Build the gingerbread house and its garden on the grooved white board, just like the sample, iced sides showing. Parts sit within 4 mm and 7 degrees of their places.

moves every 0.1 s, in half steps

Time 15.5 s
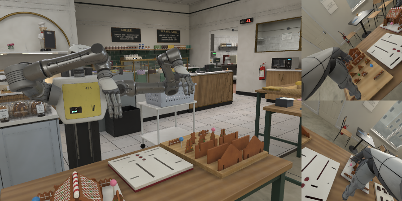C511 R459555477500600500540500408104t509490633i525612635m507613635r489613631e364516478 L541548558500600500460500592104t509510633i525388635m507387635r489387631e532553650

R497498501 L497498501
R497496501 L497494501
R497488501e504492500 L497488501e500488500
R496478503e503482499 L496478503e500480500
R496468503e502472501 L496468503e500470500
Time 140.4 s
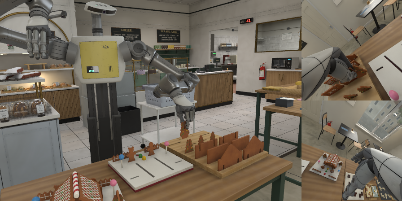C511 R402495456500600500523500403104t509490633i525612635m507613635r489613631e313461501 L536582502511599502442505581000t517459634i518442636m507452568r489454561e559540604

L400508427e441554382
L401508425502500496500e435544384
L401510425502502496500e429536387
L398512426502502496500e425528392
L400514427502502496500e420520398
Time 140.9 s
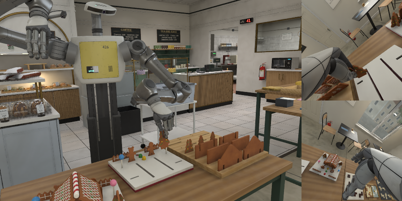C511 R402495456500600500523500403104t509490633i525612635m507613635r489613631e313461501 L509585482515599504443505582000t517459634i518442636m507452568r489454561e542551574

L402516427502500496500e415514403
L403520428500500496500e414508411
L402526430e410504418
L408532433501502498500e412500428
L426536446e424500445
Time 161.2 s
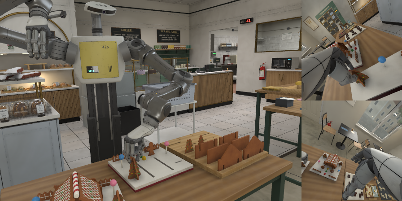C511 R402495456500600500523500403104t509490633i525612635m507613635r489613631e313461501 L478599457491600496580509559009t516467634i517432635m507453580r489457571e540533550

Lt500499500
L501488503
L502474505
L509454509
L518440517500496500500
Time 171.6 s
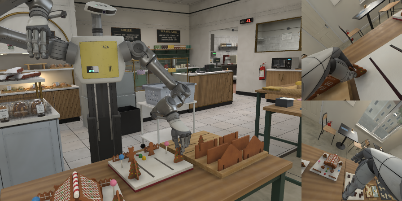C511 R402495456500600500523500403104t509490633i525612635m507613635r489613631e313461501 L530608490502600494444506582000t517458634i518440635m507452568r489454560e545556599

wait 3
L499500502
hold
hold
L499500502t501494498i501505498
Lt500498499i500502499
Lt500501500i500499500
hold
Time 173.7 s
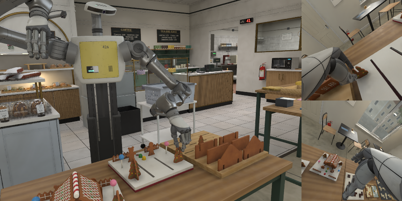C511 R402495456500600500523500403104t509490633i525612635m507613635r489613631e313461501 L530602491502600494444506582007t516466634i516432635m507453578r489456571e546555599

L512424521m500500502
L526412539e543456522
L548424562e551444551
L566446580503498499500e551438575
L577468589e545436592
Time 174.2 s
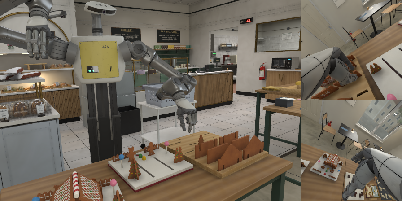C511 R402495456500600500523500403104t509490633i525612635m507613635r489613631e313461501 L541584505502600494443506582007t516466634i516432635m507453580r489456571e556544610

L580484593e534436598
L579504590503498499500e524440600
L576522584e512448587
L557538562501498498500e499474564
L537548539
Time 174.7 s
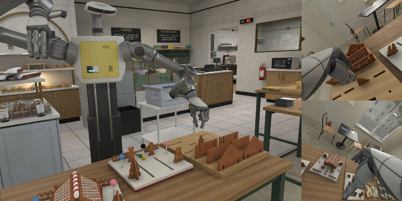C511 R402495457500600500523500403104t509490633i525612635m507613635r489613631e313461501 L560589525503600495442505581007t516466634i516432635m507453580r489456571e562529635

L517544519
L506532507
L499520502
L497512501
L499504502
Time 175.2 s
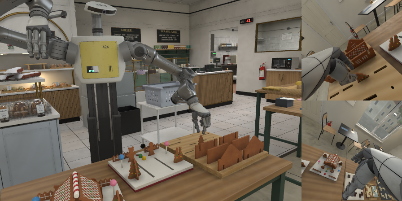C511 R402495456500600500523500403104t509490633i525612635m507613635r489613631e313461501 L561597527503600496442505581007t516466634i516432635m507453580r489456571e559533637

hold
hold
hold
hold
hold
L497496501
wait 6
L497506501
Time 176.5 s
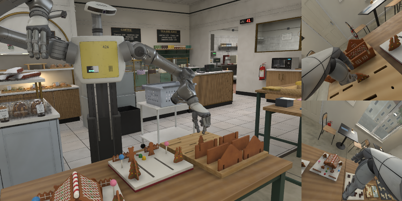C511 R402495456500600500523500403104t509490633i525612635m507613635r489613631e313461501 L561596527503600495442505581007t516466634i516432635m507453580r489456571e559533637

L498516499503500499500
L500522500
L499524502
L499520502
L497512501t500499500i500501500
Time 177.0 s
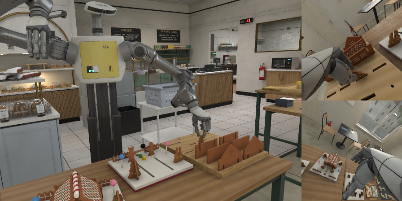C511 R402495456500600500523500403104t509490633i525612635m507613635r489613631e313461501 L561602527503600497442505581007t516466634i516432635m507453580r489456571e557537636

Lt501496500i501504500
L499500502
Lt500496500i500504500
Lt501496500i500504500
Li500504500
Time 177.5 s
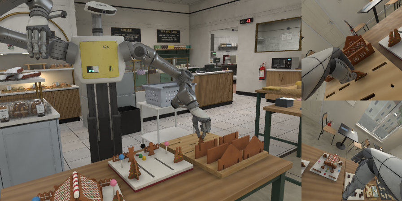C511 R402495456500600500523500403104t509490633i525612635m507613635r489613631e313461501 L562603526503600497442505581000t517461634i517437635m507453580r489456571e557537636

Lt501496500i501504500
Li501505500
Lt500499499i500502499
Lt500495498i500506498m500500498r500500499
Lt501493497i501506497m500500496r500500497
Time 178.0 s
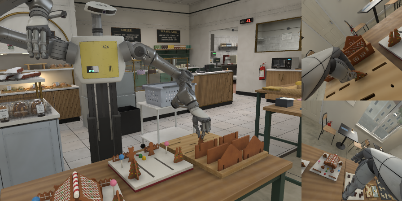C511 R402495456500600500523500403104t509490633i525612635m507613635r489613631e313461501 L562603527503600497442505581000t517459634i517440635m507453580r489456571e557537636

Lt501493498
Lt500494498m500500497r500500497
Lt500494498m500500497r500500497
Lm500500497r500500497
L497496501m500500497r500499497
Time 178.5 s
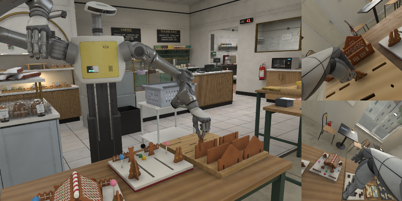C511 R402495456500600500523500403104t509490633i525612635m507613635r489613631e313461501 L562603527503600497442505581000t517458634i518440635m507453574r489456566e557537636

L497488501m500500497r500499497
L497476501
L497460501m500499498r500499498
L495444497500506500500e525460494
L483428483500524500500e538436485
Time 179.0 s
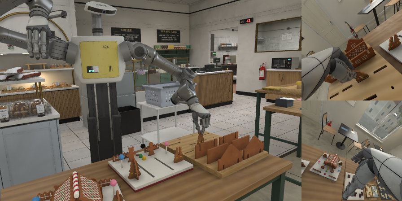C511 R402495456500600500523500403104t509490633i525612635m507613635r489613631e313461501 L561595526503600497443505582000t517458634i518440635m507452570r489454562e560532636

L469420468500542500500e546418473
L460426459500558500500
L455442455500568500500
L451452453499570502500
L450456450499570502500
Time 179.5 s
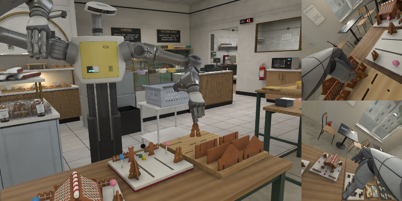C511 R402495456500600500523500403104t509490633i525612635m507613635r489613631e313461501 L551579515502600496492505600000t517458634i518440635m507452570r489454562e570510626

L450460450499570502500
L451464448499570502500
L452468447499570502500
L449472443499570502500e501488408
L444480441501570503500
